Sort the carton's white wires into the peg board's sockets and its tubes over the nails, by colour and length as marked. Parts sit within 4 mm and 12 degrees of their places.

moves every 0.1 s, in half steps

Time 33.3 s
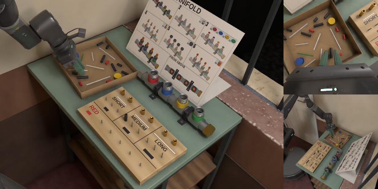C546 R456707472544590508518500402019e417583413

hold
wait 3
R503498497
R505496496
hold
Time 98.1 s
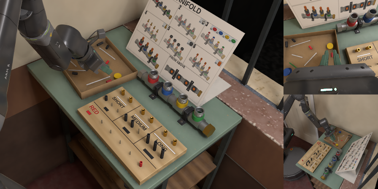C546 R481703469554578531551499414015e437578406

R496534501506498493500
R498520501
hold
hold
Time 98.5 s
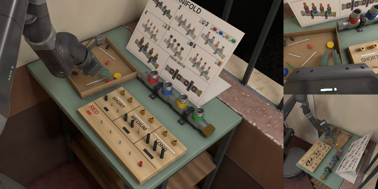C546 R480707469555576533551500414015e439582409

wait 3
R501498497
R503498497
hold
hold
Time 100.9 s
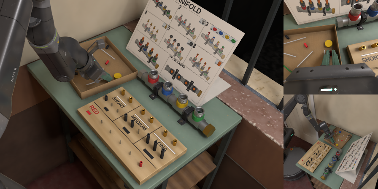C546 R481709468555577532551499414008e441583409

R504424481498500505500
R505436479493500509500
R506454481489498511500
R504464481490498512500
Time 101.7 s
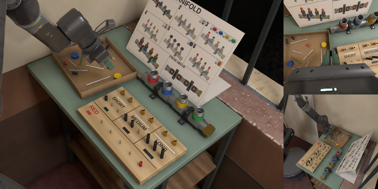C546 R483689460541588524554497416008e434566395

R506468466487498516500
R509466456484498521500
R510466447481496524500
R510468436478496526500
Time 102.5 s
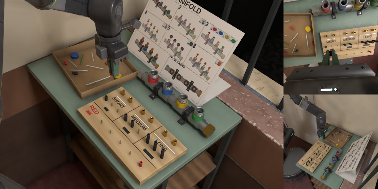C546 R488677435506600498561495421008e440558381

R515496422475496529500
R515504422475496529500
R515512422475496529500
R514520424475496529500
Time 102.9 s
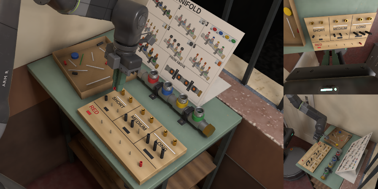C546 R491678418484597480565495424008e449561381

R512524429476494528500
R511530434476494528500
R510536441476496526500
R508542448476496526500
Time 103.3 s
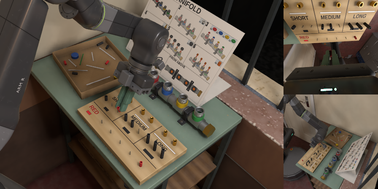C546 R493683405467587465568497427008e461570385

R506546455476494528500
R505554464476494528500
R504558471478496526500
R502554482486496518500
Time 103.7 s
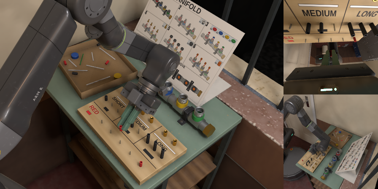C546 R495696396450568447572499430008e473586394

R499544492493498509500
R496524495497500503500
R497508497
hold
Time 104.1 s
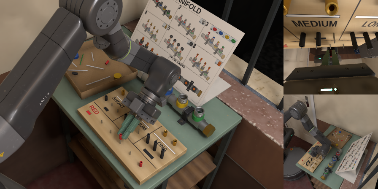C546 R495703395447564444572500431008e477593397

hold
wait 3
R496498501
hold
hold
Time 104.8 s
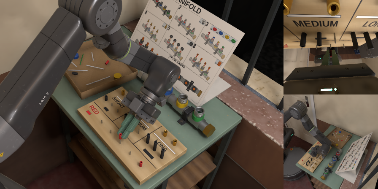C546 R495702395447564444572500431008e477593397

hold
R499502496
R499506496
R499510498
R499512498
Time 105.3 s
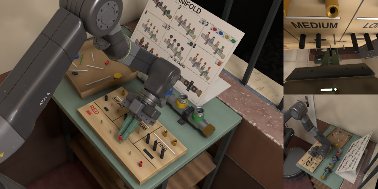C546 R495704395447564444572500431008e477594397

R499514498
R497516499
R497514499
R497510499500500500511
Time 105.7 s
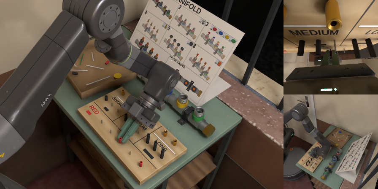C546 R495707395447564444572500431008e478596398

hold
hold
hold
hold
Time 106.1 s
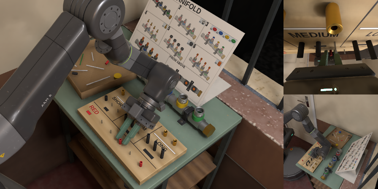C546 R495708395447564444572500431019e478597398

hold
R500496500
R505482509
R514464520
R519444540503498497500
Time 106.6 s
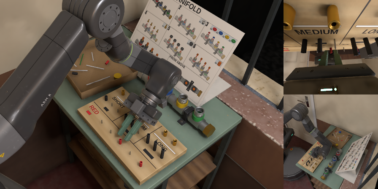C546 R497704397447564444572500431019e478595398

R520430559509498495500
R515428573517496489500
R508434583524494484500
R499442592529492480500
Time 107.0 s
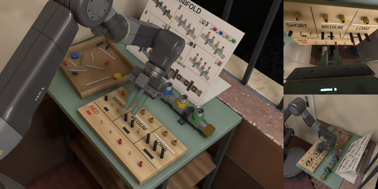C546 R500691410453572450574502433019e471587397

R493452599531492480500
R486462604531492480500
R480472606529492480500
R475480608529492480500
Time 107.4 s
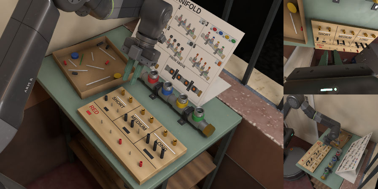C546 R498681436470590467580505440019e460580398

R470488608531492480500
R468498606533492479500
R465506605531492480500
R464514603531492480500
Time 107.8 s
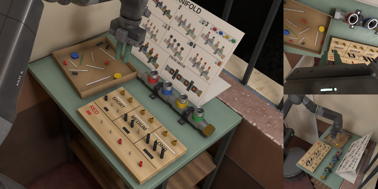C546 R491680460486598488584505446019e450578402

R463524600533492479500
R465532593533492481500
R466540584533492481500
R468550574533492479500
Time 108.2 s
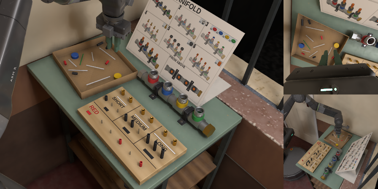C546 R483687482501599511588505453019e442580407

R470556563533492479500
R478562549533492479500
R484566536531492480500
R488564519522494485500
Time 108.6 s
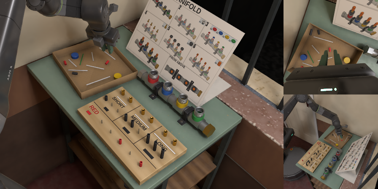C546 R478700494514593535591501459019e437585412

R494552507512498491500
R497530499507500495500
hold
hold
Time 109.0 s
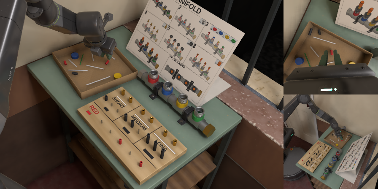C546 R477707495518590540592500460019e436588415

R501500497
hold
hold
R503498497
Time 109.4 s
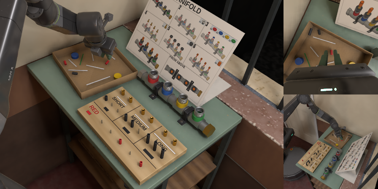C546 R477707495518590540592500460019e436588415

R505500496
hold
hold
hold
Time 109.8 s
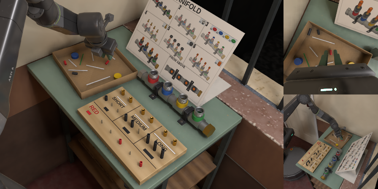C546 R477708495518590540592500460019e436588415

R499510498501496502500
R497524499499494503500
R499526498
R499522498
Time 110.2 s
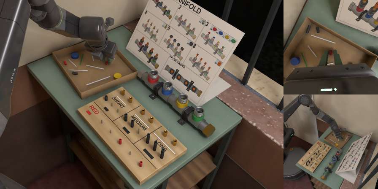C546 R477713495516590540593500462019e437591416

R499516498
R500508500
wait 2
R499498498500500500481
hold
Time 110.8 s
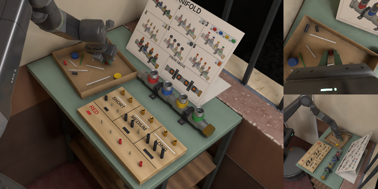C546 R477714495516590540593500463019e438593417

hold
hold
hold
hold
hold
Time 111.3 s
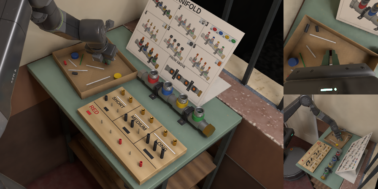C546 R477714495516590540593500463008e438593417

R500490496497498499500
R501482491491496499500
R501476485482492498500
R502474476473488497500
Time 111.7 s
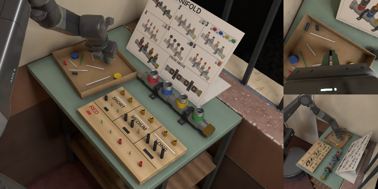C546 R477712493515593534594497466008e437591416

R504472464470486499500
R506472453467486498500
R506474442467486498500
R505476434467486498500
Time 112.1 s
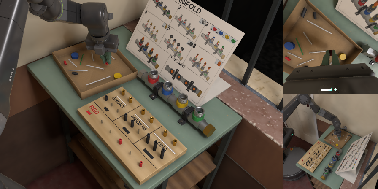C546 R478706484515598513597488478008e437588414

R508478426467486498500
R508478420464486496500
R508480415464484496500
R509484411467484498500
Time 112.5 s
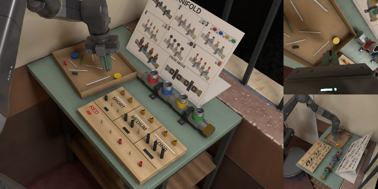C546 R480701467517598489598483494008e437584411

R509486407467486498500
R509486405466486496500
R509488405464486496500
R509490407465486498500
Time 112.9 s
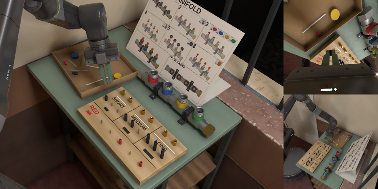C546 R482699449521593470598481507008e437580408

R509492407467486498500
R510494408466484496500
R508496414466484496500
R507500418467486498500
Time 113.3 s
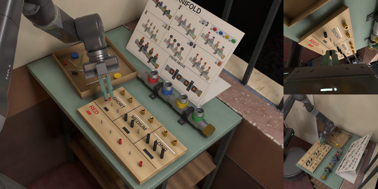C546 R484697429527582450596483524008e438579407

R508502424467486498500
R506504431467486498500
R504506438466484496500
R503508447466484496500
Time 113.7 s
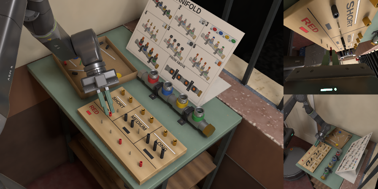C546 R486698411537564433591490540008e438583410

R503510458467486498500
R503512469469486497500
R501512480475488497500
R500510489482492498500
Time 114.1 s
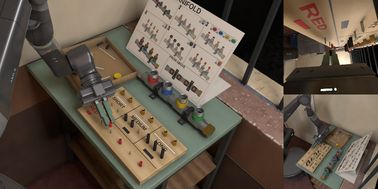C546 R486701405545547424586498551008e438591416

R500506496
R499502498
R499500498500500500500
hold
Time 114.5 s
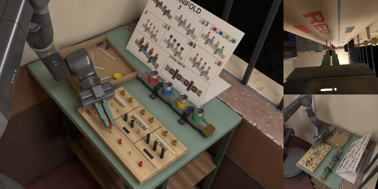C546 R486702404547544423585500552008e438593418

hold
R501504497
R501508497
R499510498
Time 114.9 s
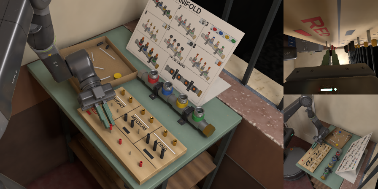C546 R486703404547543423586500552008e438594418

R499512498
R499514498
R499516498
R499514498
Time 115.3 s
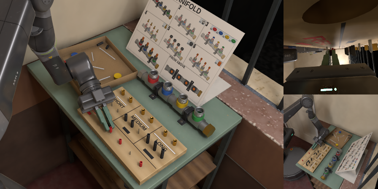C546 R486707404547543423586500552008e439597420

R502510499500500500511
R502506499
R499502498
hold
